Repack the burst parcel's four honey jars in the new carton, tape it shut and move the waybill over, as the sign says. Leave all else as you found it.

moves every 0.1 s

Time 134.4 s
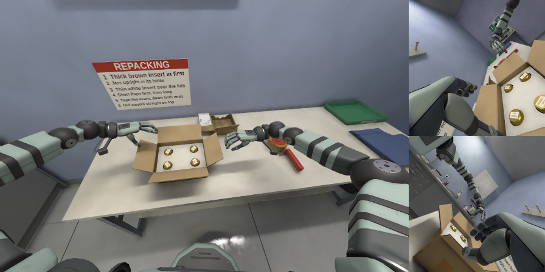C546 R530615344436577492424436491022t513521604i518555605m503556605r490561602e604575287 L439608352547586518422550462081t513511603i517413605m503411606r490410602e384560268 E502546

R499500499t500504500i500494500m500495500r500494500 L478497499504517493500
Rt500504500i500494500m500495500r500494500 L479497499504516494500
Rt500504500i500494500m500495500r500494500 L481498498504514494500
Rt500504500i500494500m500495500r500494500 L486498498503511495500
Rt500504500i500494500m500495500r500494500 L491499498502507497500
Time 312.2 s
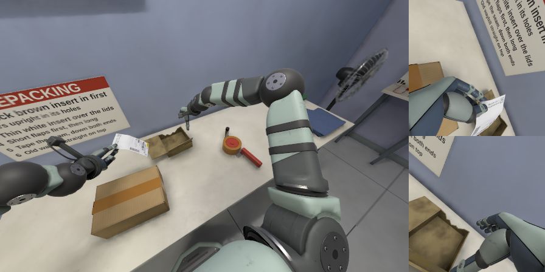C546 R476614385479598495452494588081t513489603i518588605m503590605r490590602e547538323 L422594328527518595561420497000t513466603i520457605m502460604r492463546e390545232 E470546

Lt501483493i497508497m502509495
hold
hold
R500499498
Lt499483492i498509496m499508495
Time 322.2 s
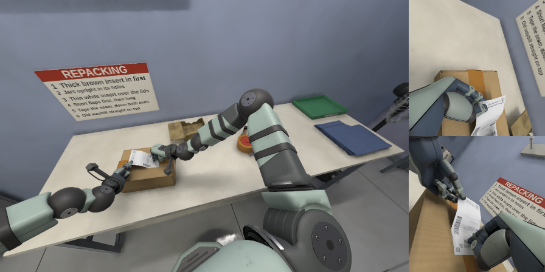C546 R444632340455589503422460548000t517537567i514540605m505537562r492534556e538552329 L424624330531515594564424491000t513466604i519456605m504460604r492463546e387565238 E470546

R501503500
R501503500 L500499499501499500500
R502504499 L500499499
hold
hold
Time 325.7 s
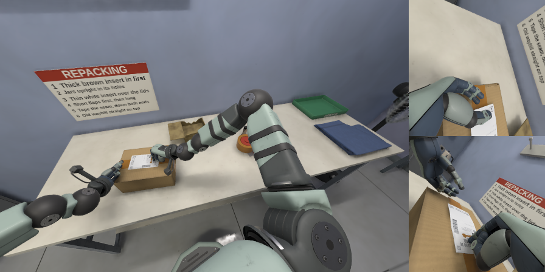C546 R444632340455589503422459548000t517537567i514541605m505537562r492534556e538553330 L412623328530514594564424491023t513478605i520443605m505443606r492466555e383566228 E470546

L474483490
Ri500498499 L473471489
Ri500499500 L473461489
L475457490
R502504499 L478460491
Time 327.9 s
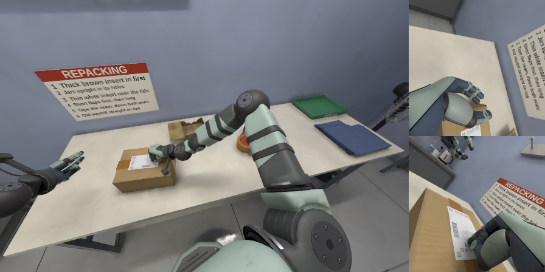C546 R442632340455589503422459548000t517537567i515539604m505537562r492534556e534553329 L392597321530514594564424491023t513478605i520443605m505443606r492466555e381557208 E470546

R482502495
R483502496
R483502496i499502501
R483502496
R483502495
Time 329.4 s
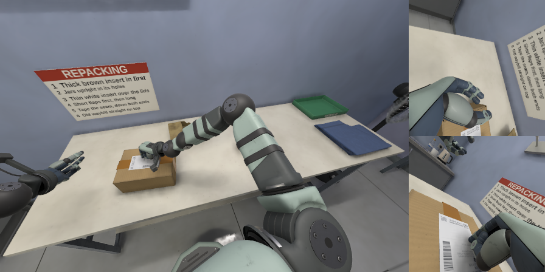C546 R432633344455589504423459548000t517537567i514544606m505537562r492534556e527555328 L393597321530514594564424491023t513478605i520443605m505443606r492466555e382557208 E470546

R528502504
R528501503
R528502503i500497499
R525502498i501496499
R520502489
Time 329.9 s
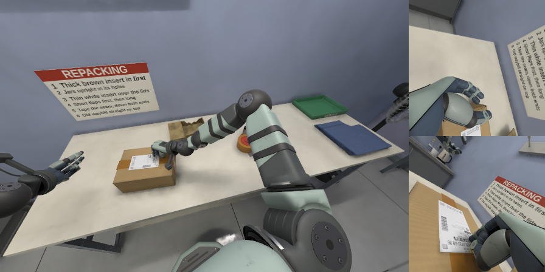C546 R445633346455589504423458548000t517537567i513546606m505537562r492534556e538553330 L393597321530514594564424491023t513478605i520443605m505443606r492466555e382557208 E470546

R514502480
R509502475i501494498
R501502476i501493498
R490502481i501493498
R481502486i501492497
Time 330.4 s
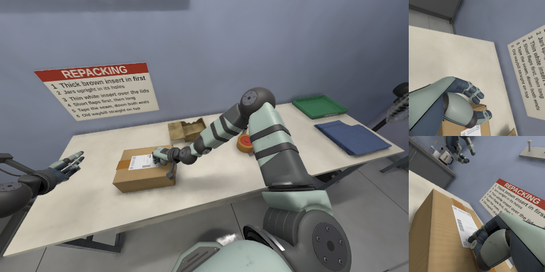C546 R446632336455589504423458548000t517537567i515541605m505537562r492534556e537551329 L393597321530514594564424491023t513478605i520443605m505443606r492466555e381557208 E470546

R477502491
R475503493
R474503494i500498499
R474503494
R474503494i499502501
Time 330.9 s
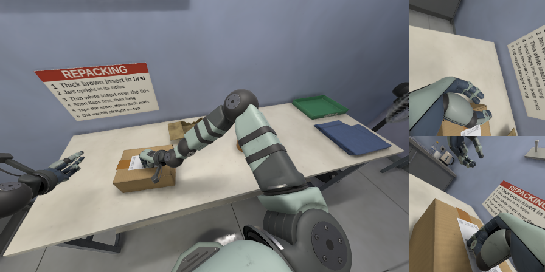C546 R434632333455589504423459548000t517537567i516533601m505537562r492534556e526552327 L393597321530514594564424491023t513478605i520443605m505443606r492466555e381557208 E470546

R476502494i499504502
R478502495i499505502
R484502496i499505502
Ri499505502
Ri499505502
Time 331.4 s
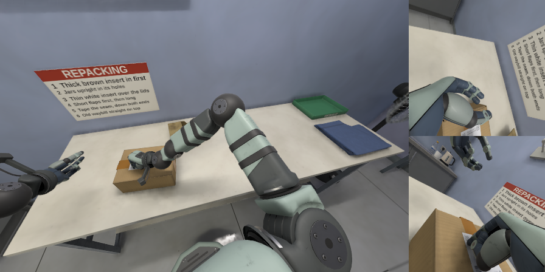C546 R424632331455589504422459548000t517537567i515535603m505537562r492534556e518553325 L393598321530514594564424491023t513478605i520443605m505443606r492466555e382557208 E470546

Ri499505502
R501502500i499505502
R501494500
R501486500i499504501
R504476499
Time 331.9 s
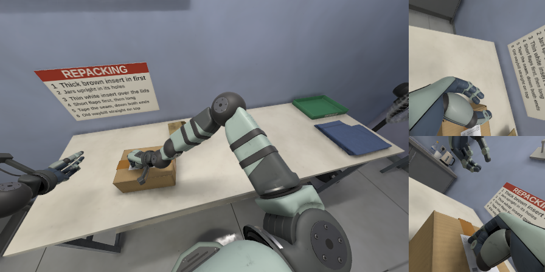C546 R424630331455589504422459548000t517537567i514541605m505537562r492534556e519551324 L393598321530514594564424491023t513478605i520443605m505443606r492466555e382557208 E470546

R510469498i500499500
R521466497i500501500
R535468496
R544471496i500501500
R547473495
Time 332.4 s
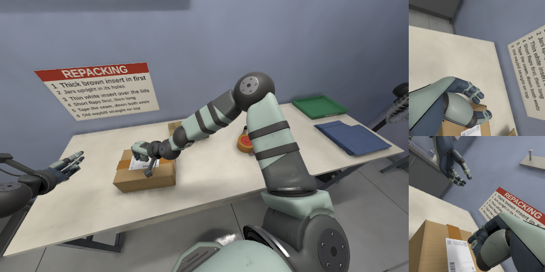C546 R437614329455589504423459548000t517537567i515541604m505537562r492534556e534538322 L393597321530514594564424491023t513478605i520443605m505443606r492466555e382557208 E470546

R545474495e548484495
R541476495e547488493
R534480495e540491492
R525485497
R515491498
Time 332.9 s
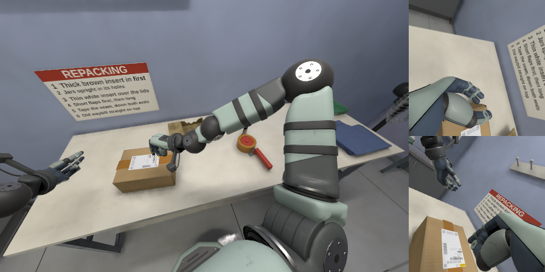C546 R456603327455589504422459548000t517537567i515541604m505537562r492534556e556531318 L393597321530514594564424491023t513478605i520443605m505443606r492466555e381557208 E470546

R506496499
hold
hold
Rt500500502i500502501
Rt499498515i499514504m500501510r500499504
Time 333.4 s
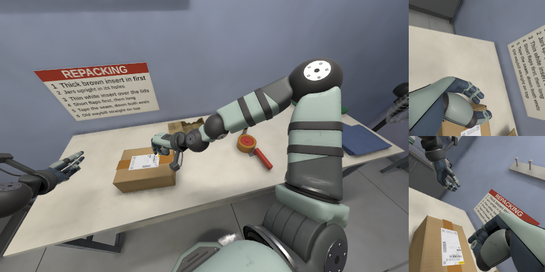C546 R457602327455589504422459548000t517537568i514541605m505537562r492534556e558531318 L393598321530514594564424491023t513478605i520443605m505443606r492466555e382557208 E470546

Rt497484532i500527504m499512529r499501521
Rt496464534i502541499m498531539r498523542
Rt496456522i503532498m499548532r498546542
Rt498468507i503521496m500537515r499554525
Rt499483499i502512497m500522503r500532507
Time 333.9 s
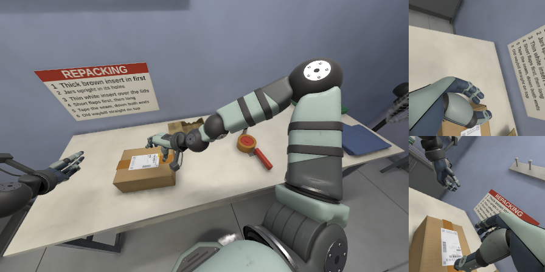C546 R457602327455589504422459548071t513497605i516583606m504578606r490572604e558531318 L393598321530514594564424491023t513478605i520443605m505443606r492466555e382557208 E470546

Rt500493498m500512499r500515498
Rr500507498
hold
hold
hold
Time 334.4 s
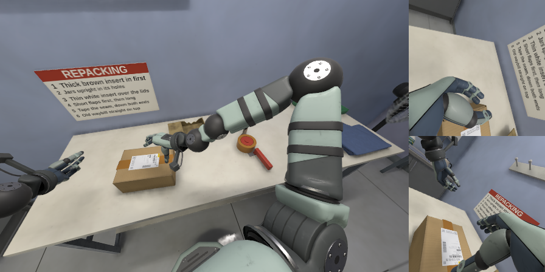C546 R457602327455589504422459548081t513490603i517589604m504590605r490589602e558531318 L393598321530514594564424491023t513478605i520443605m505443606r492466555e382557208 E470546

hold
hold
hold
hold
hold
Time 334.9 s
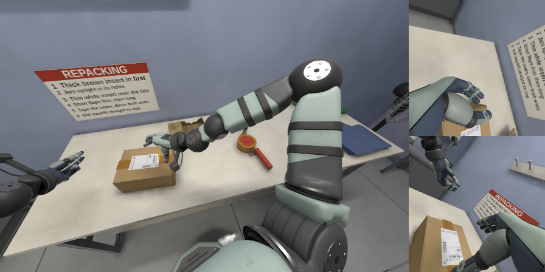C546 R457602327455589504422459548081t513490603i517589604m504590605r490590602e558531318 L393598321530514594564424491023t513478605i520443605m505443606r492466555e382557208 E470546

done
